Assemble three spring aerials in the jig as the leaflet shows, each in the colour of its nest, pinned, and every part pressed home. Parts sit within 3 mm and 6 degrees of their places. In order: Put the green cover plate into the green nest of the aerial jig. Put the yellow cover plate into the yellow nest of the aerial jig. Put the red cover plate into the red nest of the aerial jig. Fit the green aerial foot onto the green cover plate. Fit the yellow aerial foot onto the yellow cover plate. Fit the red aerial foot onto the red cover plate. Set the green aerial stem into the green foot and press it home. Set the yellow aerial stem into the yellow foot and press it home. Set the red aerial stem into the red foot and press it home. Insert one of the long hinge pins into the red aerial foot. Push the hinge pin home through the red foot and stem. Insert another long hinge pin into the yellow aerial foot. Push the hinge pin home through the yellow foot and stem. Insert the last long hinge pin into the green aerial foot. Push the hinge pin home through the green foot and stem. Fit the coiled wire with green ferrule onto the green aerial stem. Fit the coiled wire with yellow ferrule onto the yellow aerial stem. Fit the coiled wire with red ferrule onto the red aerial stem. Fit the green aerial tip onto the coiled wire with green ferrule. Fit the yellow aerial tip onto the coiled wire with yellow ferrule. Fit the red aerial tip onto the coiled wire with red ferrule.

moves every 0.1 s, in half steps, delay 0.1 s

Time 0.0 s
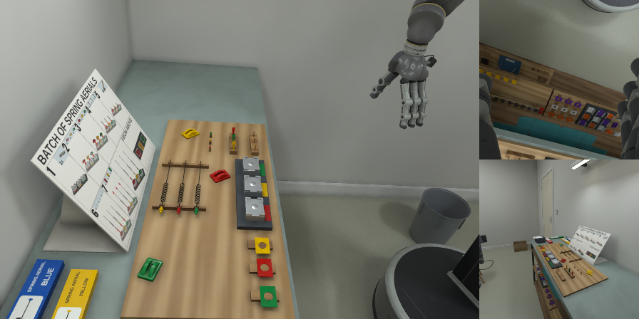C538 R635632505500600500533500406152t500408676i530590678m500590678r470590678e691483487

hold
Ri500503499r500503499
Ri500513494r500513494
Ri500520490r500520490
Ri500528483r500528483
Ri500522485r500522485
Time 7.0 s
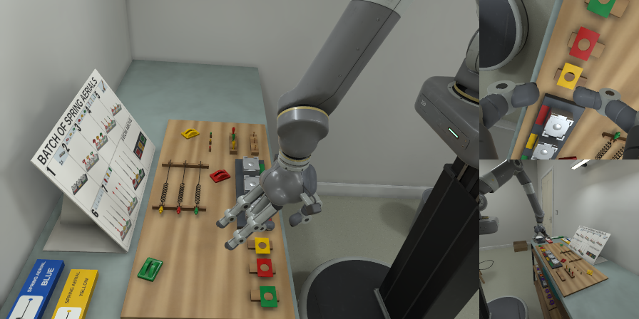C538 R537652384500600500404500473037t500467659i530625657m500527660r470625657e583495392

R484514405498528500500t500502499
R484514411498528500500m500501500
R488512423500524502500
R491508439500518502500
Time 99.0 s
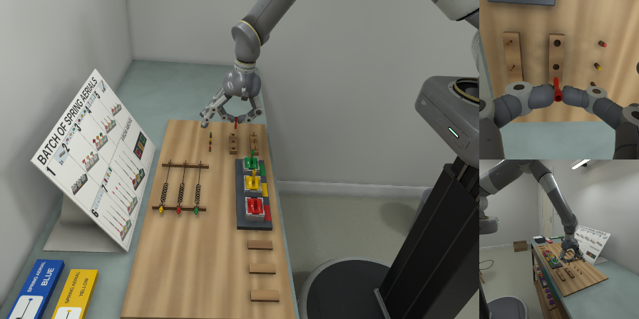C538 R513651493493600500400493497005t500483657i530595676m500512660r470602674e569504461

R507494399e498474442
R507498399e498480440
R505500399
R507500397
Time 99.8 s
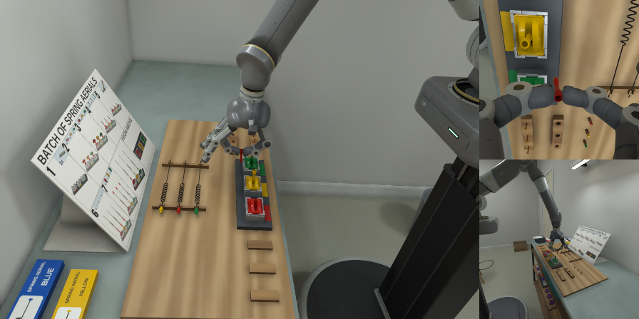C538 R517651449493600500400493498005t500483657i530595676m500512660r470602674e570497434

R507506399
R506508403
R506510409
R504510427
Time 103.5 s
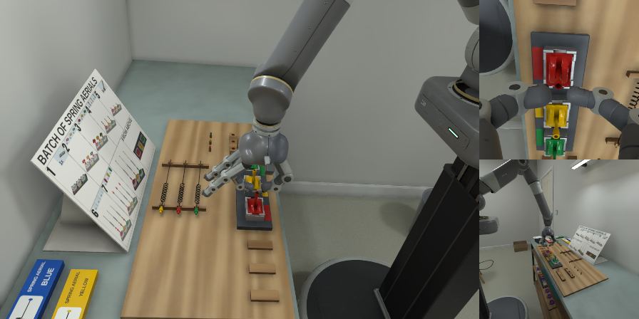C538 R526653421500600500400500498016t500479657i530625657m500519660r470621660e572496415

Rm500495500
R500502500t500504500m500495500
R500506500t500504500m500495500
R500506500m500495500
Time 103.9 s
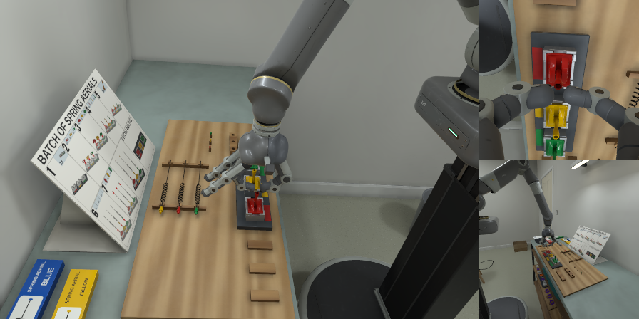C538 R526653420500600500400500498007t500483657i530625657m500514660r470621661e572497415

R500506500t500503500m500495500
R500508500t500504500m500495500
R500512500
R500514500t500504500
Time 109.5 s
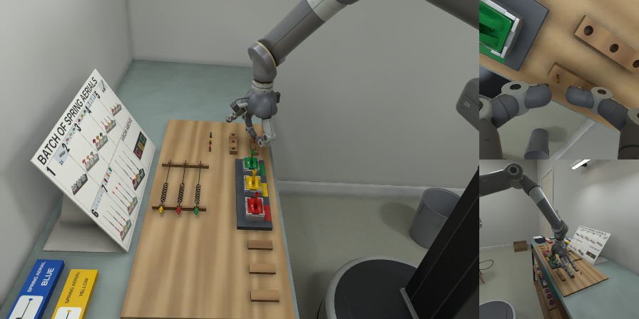C538 R530663491500600500451500587014t500480658i530625657m500517660r470623659e582523445

R502514498
R502530498500502500500
R502532500
R500524500
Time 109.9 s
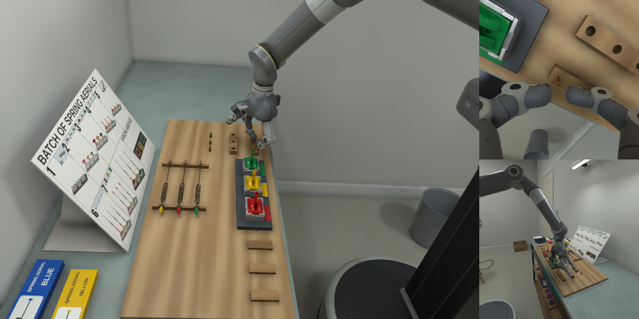C538 R530667491500600500452500588014t500480658i530625657m500517660r470623659e581526446

R500512498
hold
hold
R500500500
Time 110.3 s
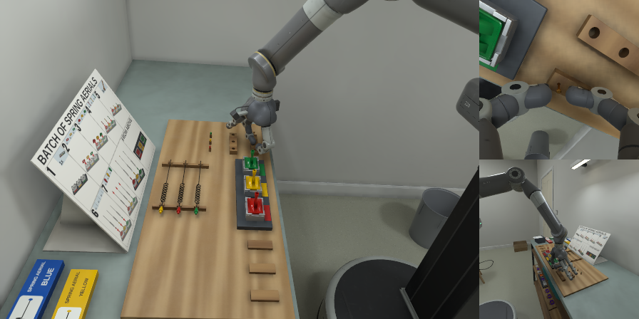C538 R530669491500600500452500588014t500480658i530625657m500517660r470623659e581527446

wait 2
Rt500505500m500495500r500502498
hold
Rt500505500m500495500
Rt500504500m500495500
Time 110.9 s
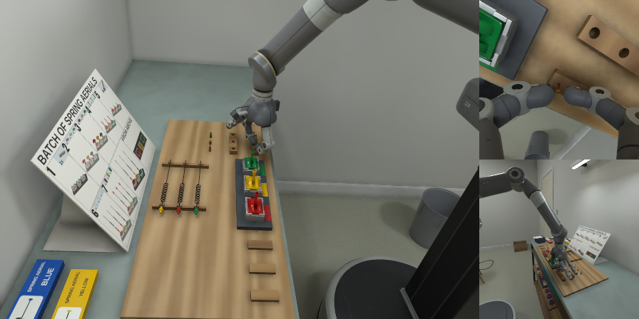C538 R530669491500600500452500587007t500483658i530625657m500513660r470622660e581527446

Rt500504500m500495500
Rt500504500m500495500
Rt500500499m500499500
Rt500502498i500498501m500495497r500502498
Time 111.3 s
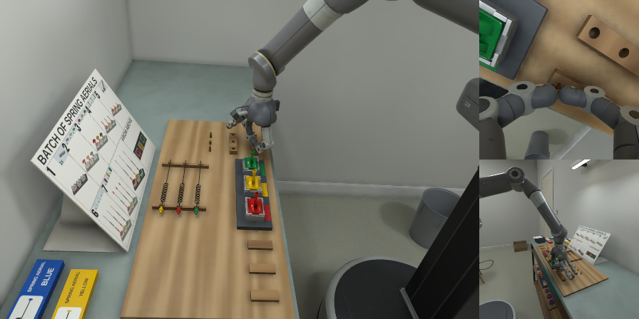C538 R530669491500600500452500587000t500487659i530625657m500510661r470622660e581527446

Ri500497502r500500499
Rt500503498i500497502m500495497r500499500
Ri500495504m500496499
Rr500502498
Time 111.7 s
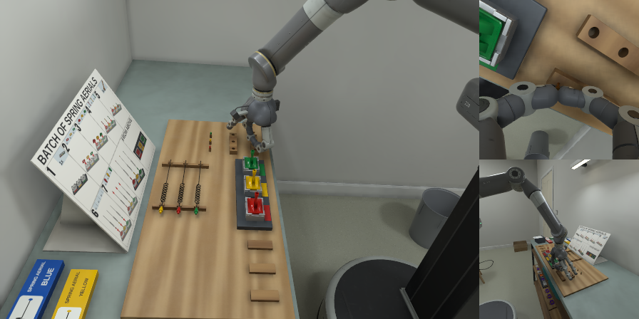C538 R530669491500600500452500587000t500487657i530621659m500508659r470617664e581527446

Rt500502500i500496504
Ri500497503
Re506492519
Ri500499500e510488537
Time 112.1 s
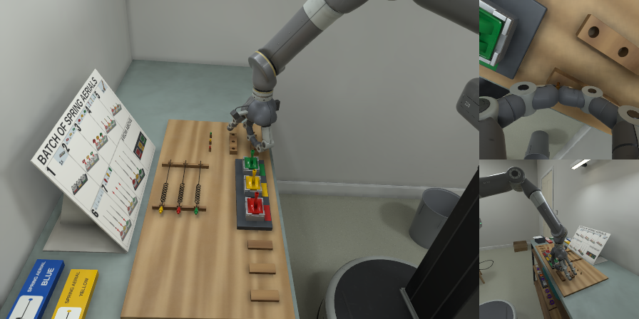C538 R530669491500600500452500587000t500488657i530617663m500507659r470615665e581527448

Ri500501499e512488539
Ri500500499e512490539
Re512492539
Re512494537
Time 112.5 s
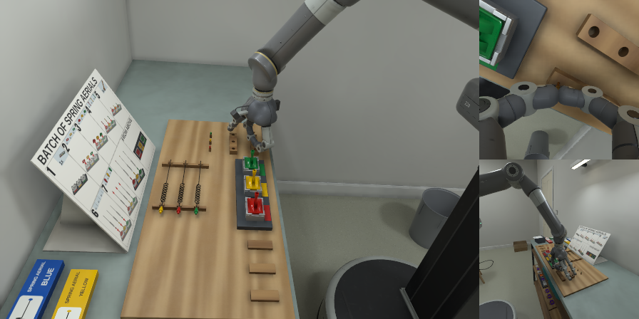C538 R530669491500600500452500587000t500488657i530616664m500508659r470615665e584524456

Re512496537
R498498498e511494529
R498490498
R500474500
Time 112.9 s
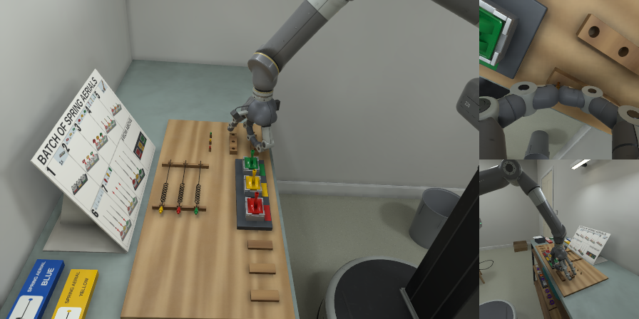C538 R530669491500600500452500587000t500488657i530616663m500507660r470615665e586523462

R500450498t500503499m500496498
R505440487499500510500i500500501r500504497e531442507
R512450464497500528500i500498502m500495497r500503497
R520464445494502541500t500503498i500496504m500494497r500502499
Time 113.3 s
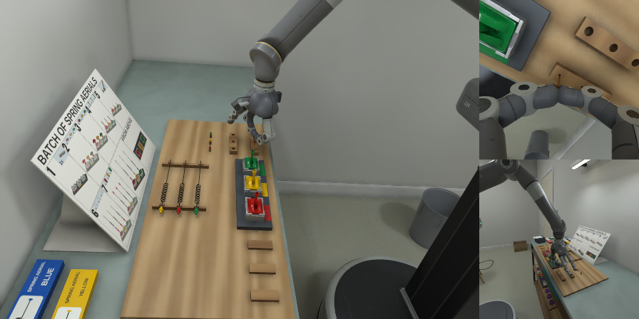C538 R530658488494600500452497587000t500488658i530617663m500507660r470616664e593510463

R522480441495502543500t500504498i500494504r500499500
R520496445496502541500i500496503m500493496r500495504
R518506448496502539500t500505497i500499500m500492495
R518508448494502541500t500506497i500499501m500491495r500495504e557528615
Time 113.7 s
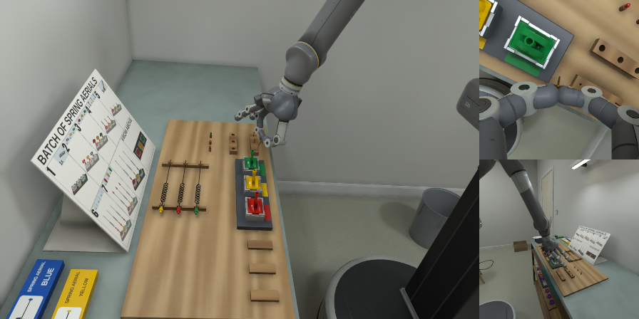C538 R534655476464593497455485588000t500488658i530611668m500507660r470615665e606503478

R520508443493502543500m500490494r500499500e553554621
R518508442493502545500t500506496i500498501r500501499e547578616
R516510442495502545500t500507496i500500499m500488493r500501499e538600607
R514512442495502543500i500500499r500497502e531618595
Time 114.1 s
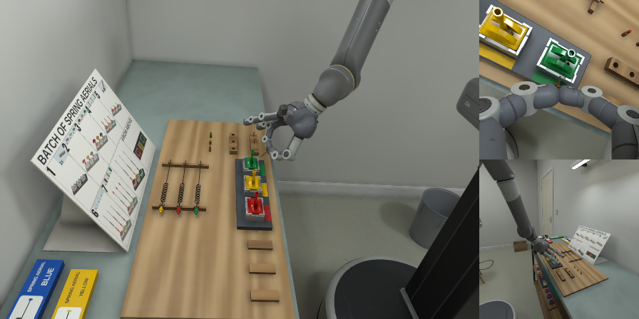C538 R538656464437577495463475589000t500489658i530610669m500507660r470613667e614517501

R516512444493502543500t500508495i500498501m500487492e527638582
R516514444493502545500e524652568
R516514444495502543500t500509494i500496503m500486491r500496502e513650545
R516516446495502543500e496640519
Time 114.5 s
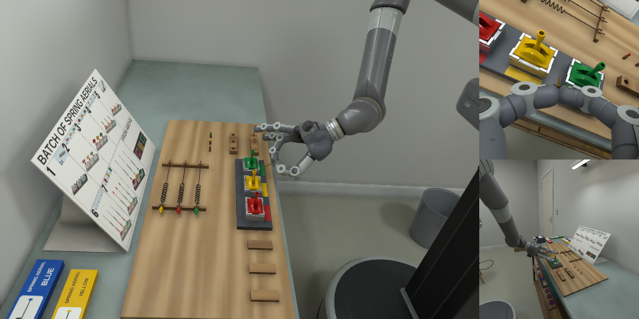C538 R541658452416554493473469591000t500489658i530608669m500507660r470609669e618546514

R516520442495502543500t500510494i500497502m500484490r500496502
R515524438495502545500e479652478
R517528438495504549500t500511493i500497502m500483489r500497502e467650455
R517528438495502547500i500497502m500482488r500497502e489648457
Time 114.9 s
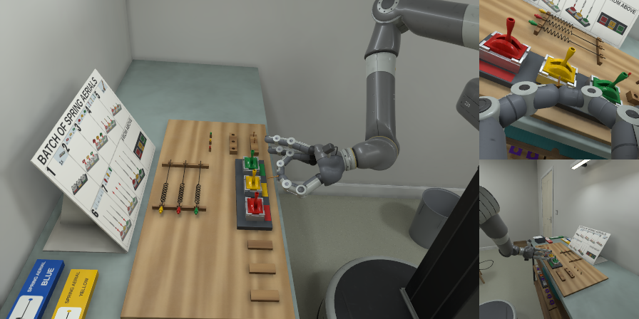C538 R544660440403524493485465593000t500489658i530605671m500507660r470605671e613576510

R516524448496502539500t500512492i500497502m500481487r500496502e519636468
R513516468497500526500e522590479
R506508485t500513491i500498501m500480486r500497502e511538489
R502504496e502508496
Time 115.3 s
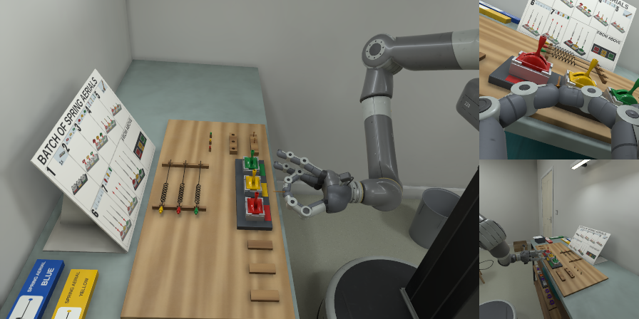C538 R547664430400500494495466594000t500489658i530602673m500507660r470601673e617595505

Rt500514491i500498501m500479485r500497502
hold
Rt500515490i500497501m500477484
Rr500498501
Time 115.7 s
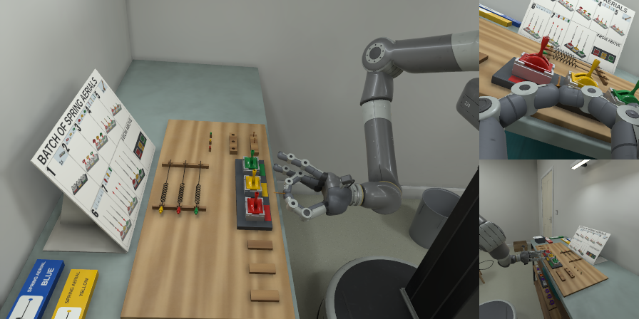C538 R547664430400500494494466594000t500489658i530600674m500507660r470598675e617595505

Ri500497501r500498501e487494491
Ri500497501r500498501e474488485
Re470486483
R495502490e472492481
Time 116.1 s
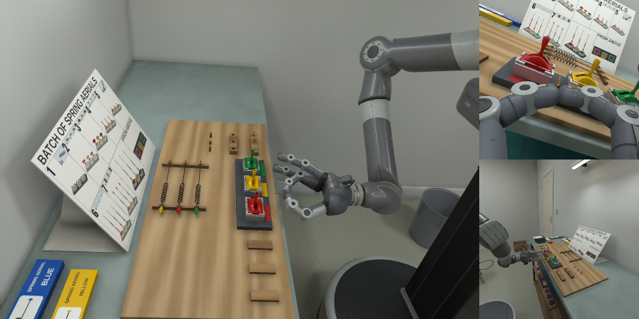C538 R547664430400500494494466594000t500489658i530596676m500507661r470597676e612593503

R489504475500496500500e469498471
R482508464500494502500e462498464
R478510460500492502500e455496457
R477506470e462492462
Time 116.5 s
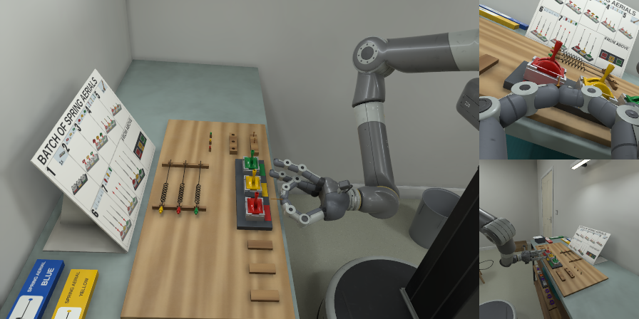C538 R543666423401499489490466593000t500489658i530595676m500507661r470597676e604592495

R476502484500498500500
R477500496
R484500500
R486500502
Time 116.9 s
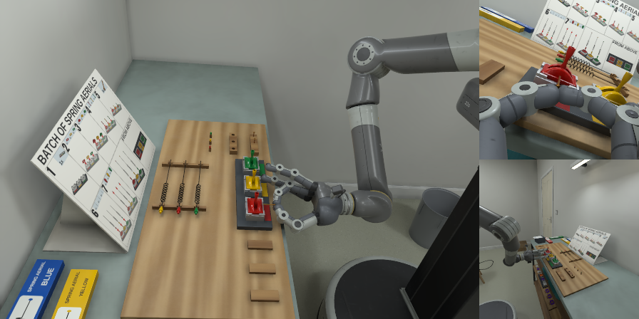C538 R539666421401499489490466593000t500489658i530595676m500507661r470597676e601591492

R488500501
R492500501
hold
hold
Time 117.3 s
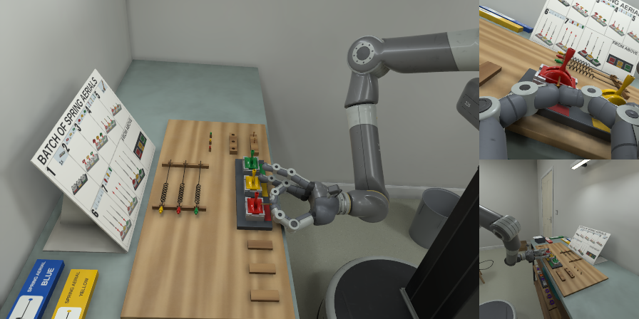C538 R537666421401499489490465593000t500489658i530595676m500507661r470597676e600590491

R502500500
R516500502
R533500508498500498500
R539496522498504498500
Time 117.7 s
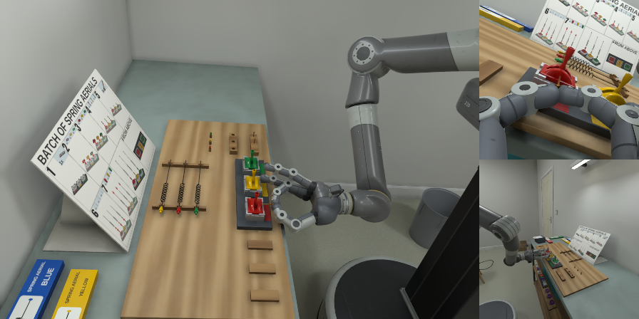C538 R541666422401499489490466593000t500489658i530595676m500507661r470597676e602591493

R532490533500506500500
R524490536500508500500
R517494530
R510496517500504500500
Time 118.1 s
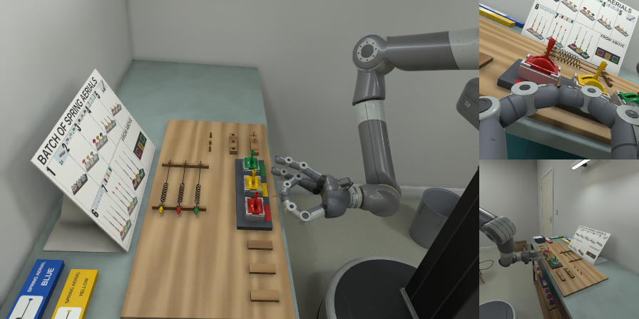C538 R546664429400500494494466594000t500489658i530595676m500507661r470597676e607591499

R503498506
R500500500
hold
R498500498
R492504485500496500500e486502485
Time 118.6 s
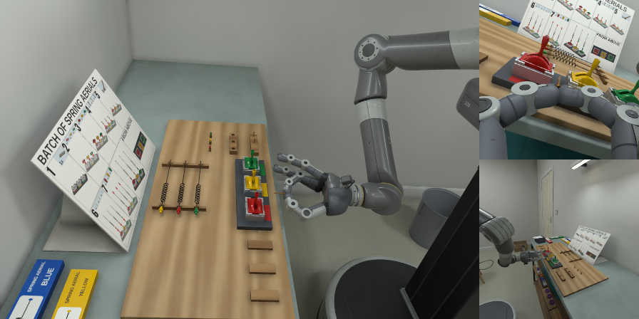C538 R547664430400500495495466594000t500489658i530595676m500507661r470597676e608591500

R487508469500494500500e477504476
R480508462500494502500e477508472
R478508462500494502500e479506474
R475504477500496500500e482498480
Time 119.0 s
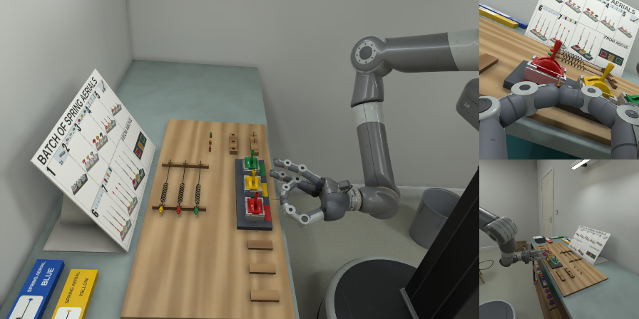C538 R543666423400499491492466594000t500489658i530595676m500507661r470597676e603592494

R477502490e487494487
R480500498
R486500502
R488500501
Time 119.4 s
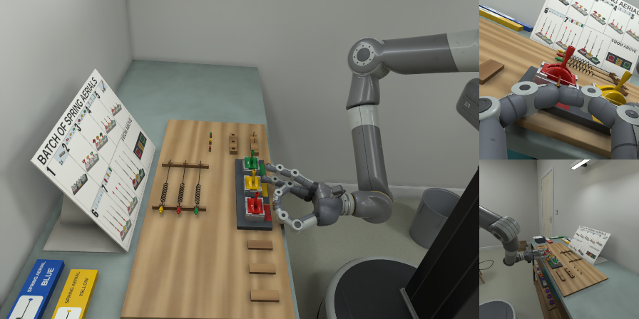C538 R539666421401499490491466593000t500489658i530595676m500507661r470597676e601591492

R488500501
R492500501
hold
hold
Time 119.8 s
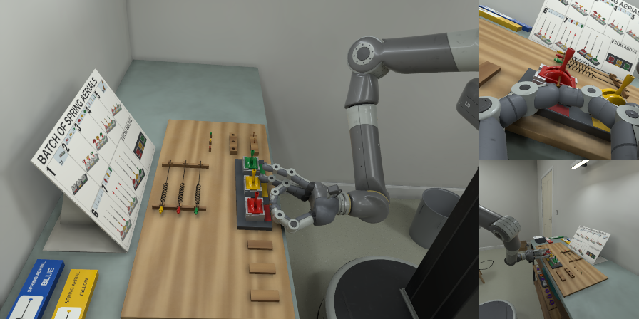C538 R537666421401499490491465593000t500489658i530595676m500507661r470597676e600591491

R494500501
R488500501
R484502500
R486502500
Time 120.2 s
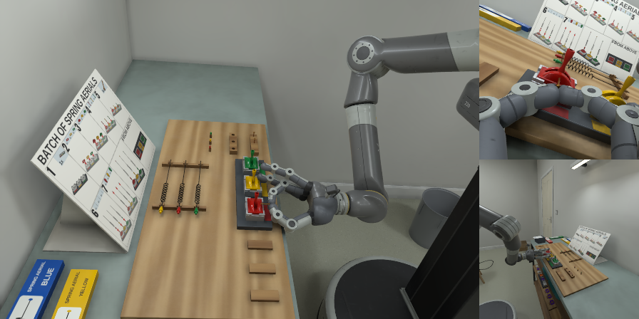C538 R535666421400499491491465593000t500489658i530595676m500507661r470598675e600591491

hold
hold
hold
R500500500500500500500
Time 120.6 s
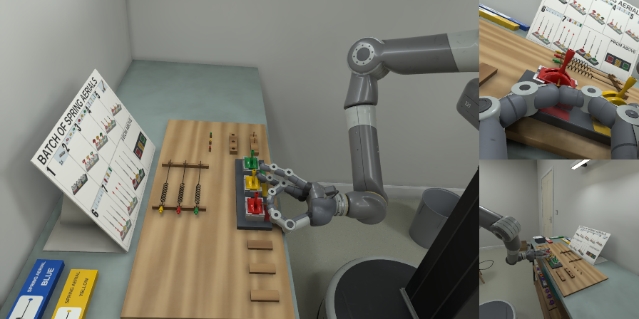C538 R535666421400499492493465593000t500489658i530595676m500507661r470599675e600591491

hold
hold
hold
hold
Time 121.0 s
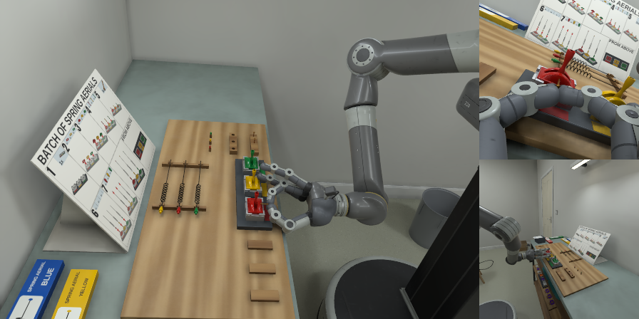C538 R535666421400499493494464593000t500489658i530595676m500507661r470598675e600592491

R500500500500500500500
hold
Rt500514490m500478484
Rt500513490m500479484
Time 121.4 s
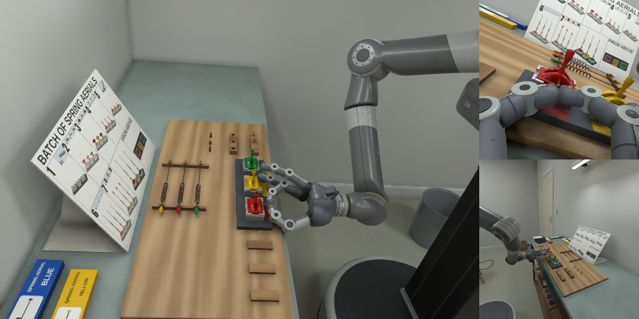C538 R535666421400499493494464593000t500489658i530595676m500507660r470598675e600592491

Rt500510492m500483487
Rt500503497m500494496r500499500
Rt500497500m500503500r500499500
Rt500495500m500505500r500500501
Rt500494500m500507501r500500501
Rt500494500m500506500
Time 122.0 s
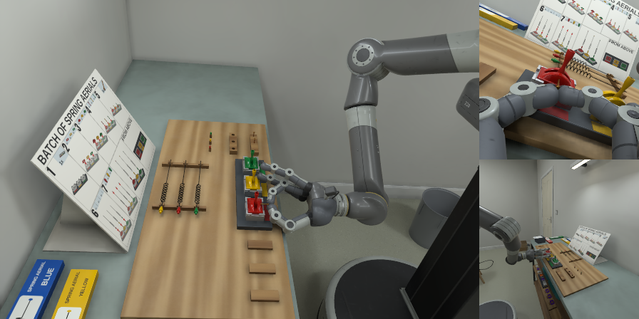C538 R535666421400499493494464593001t500486658i530595676m500510660r470598675e600592491

Rt500493500i500513493m500509500r500505497
Rt500496500i500517491m500506500r500517489
Ri500517490r500519487
Ri500515490r500520485
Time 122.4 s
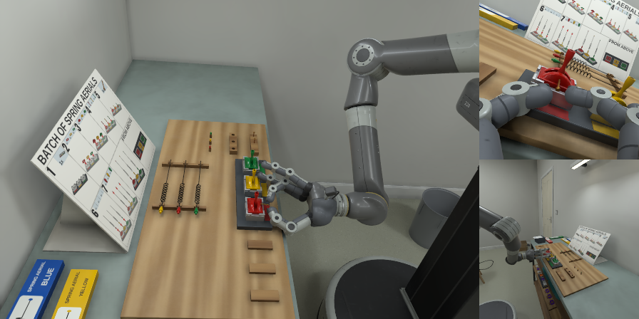C538 R535666421400499493494464593015t500480658i530608669m500518661r470608670e600592491

R500500500500498500500t500501500i500513490m500499500r500513490
R500496504495486494500i500510492
R503492508495476489500i500506495
R504486514498476484500t500501500
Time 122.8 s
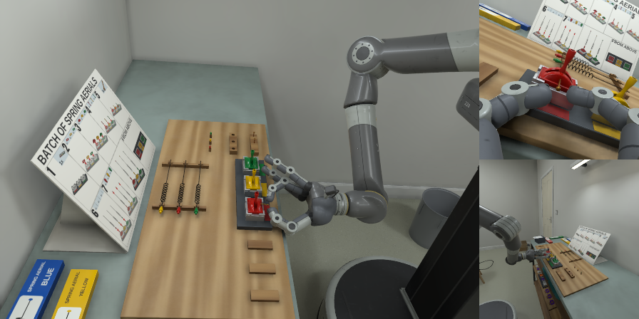C538 R535665422401502486486466593014t500480658i530622659m500518661r470624657e598584492

R500482516500480484500
R487486511499488490500
R476496505
R474500499500498500500r500500499
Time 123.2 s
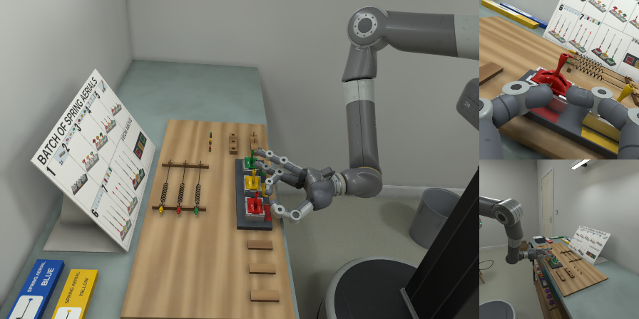C538 R534663424404510474472469591013t500481658i530625657m500518660r470624657e594571492

R476498499
R484498500r500501499
Rr500503497
Rr500503497
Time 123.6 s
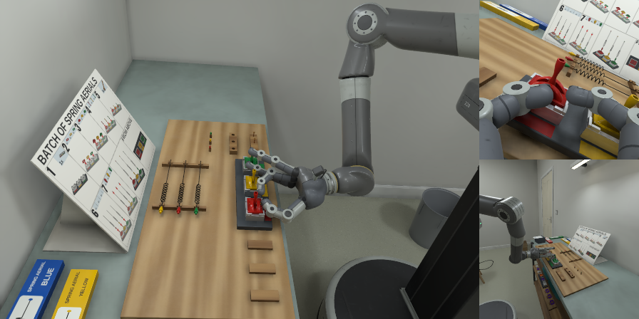C538 R530662424404510473472469591013t500481657i530625657m500518660r470621660e593569490

Rr500505496
Rt500498501r500503497
R504500502
R513496505r500504496
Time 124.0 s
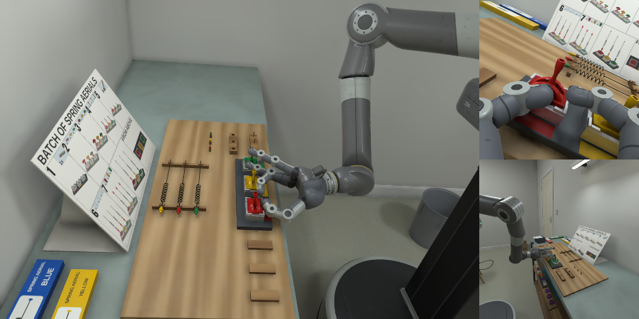C538 R530662424404510473472469591013t500481657i530625657m500518660r470621660e594569491

R527478509502500498500r500503497e507480511
R540460518502500496500e510450521
R551462541500500480500
R562478568500500462500r500503497e548384553
